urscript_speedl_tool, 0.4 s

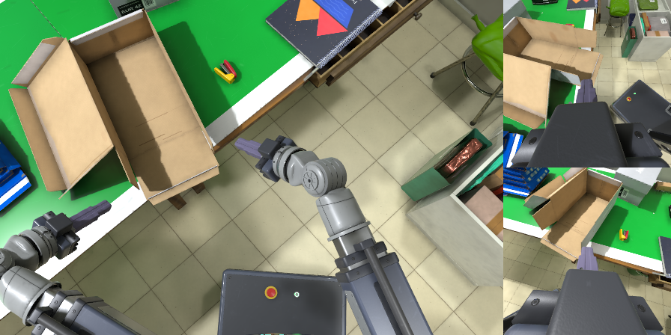R -21 865 285, -61 64 46, 60 0 80, 0. L -309 872 149, 49 67 56, 76 0 -66, 0. Camera 1082, 0 97 26, 100 0 0

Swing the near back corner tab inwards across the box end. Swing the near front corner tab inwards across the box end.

speedl(in_tool([-0.064, 0.002, 0.054, 0.00, 0.00, 0.00]), a=5) # right
rq_move(255) # right
speedl(in_tool([-0.061, 0.000, 0.058, 0.00, 0.00, 0.00]), a=5) # left
rq_move(254) # left
